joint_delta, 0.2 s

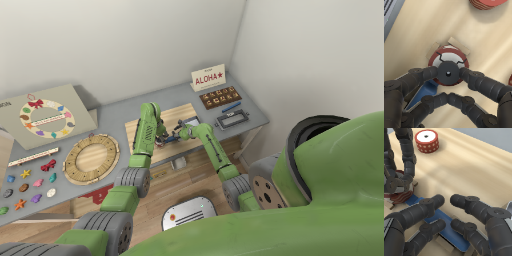R joints 0 -31 61 52 54 -58 48, 546 -79 62, 55 47 -69, 65 -76 0, 6, tips 18 -11 147, 18 11 146, -18 11 147, -18 -11 147. L joints -21 16 25 54 140 118 18, 542 21 65, 0 0 -100, 80 60 0, 23, tips 18 20 146, 18 -19 146, -18 -6 142, -18 6 142. Torso joints 800. Base. Camera 97 -23 832, 50 -17 -85, -33 -94 0

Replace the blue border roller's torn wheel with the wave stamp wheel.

R499502496497500502498501t500500500i500500500m500501501r500498501 L510518470516497506772485t501485494i500523491m500508496r500493496 B500500500
